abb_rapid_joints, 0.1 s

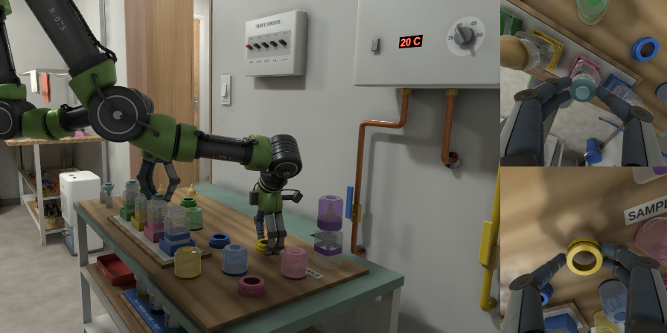R joints 20 22 59 40 -87 80, 577 -326 43, 0 0 -100, -25 -97 1, 48, tips 0 -33 145, 12 32 146, -12 32 146. L joints -43 1 103 14 -67 155, 400 -102 140, 2 2 -100, 41 -91 -1, 34, tips 0 26 145, 12 -25 147, -12 -25 146. Torso joints 689. Base. Camera 11 -1039 400, 57 80 -18, 81 -58 2
T_ROB_R: MoveAbsJ [19.7,21.9,59.3,39.5,-86.7,80.2], vmax, fine, tool0;
T_ROB_R: g_MoveTo 47.9;
T_ROB_R: Set_thumb [0.0,-32.7,145.3];
T_ROB_R: Set_index [11.5,32.4,146.5];
T_ROB_R: Set_middle [-11.5,32.0,146.4];
T_ROB_L: MoveAbsJ [-42.7,0.9,103.3,14.4,-67.1,155.1], vmax, fine, tool0;
T_ROB_L: g_MoveTo 34.0;
T_ROB_L: Set_thumb [0.0,25.9,144.9];
T_ROB_L: Set_index [11.5,-25.2,146.7];
T_ROB_L: Set_middle [-11.5,-25.3,146.4];
Set_torso [689.4];
Set_base [0.0,0.0,0.0];

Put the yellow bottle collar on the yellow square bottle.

T_ROB_R: MoveAbsJ [18.0,16.9,76.5,39.8,-93.5,91.2], vmax, fine, tool0;
T_ROB_R: g_MoveTo 32.6;
T_ROB_R: Set_thumb [0.0,-25.0,143.4];
T_ROB_R: Set_index [11.5,25.6,145.5];
T_ROB_R: Set_middle [-11.5,26.2,145.4];
T_ROB_L: MoveAbsJ [-42.6,1.0,103.9,14.3,-67.8,155.2], vmax, fine, tool0;
T_ROB_L: g_MoveTo 38.8;
T_ROB_L: Set_thumb [0.0,28.9,144.9];
T_ROB_L: Set_index [11.5,-28.1,146.7];
T_ROB_L: Set_middle [-11.5,-28.3,146.4];
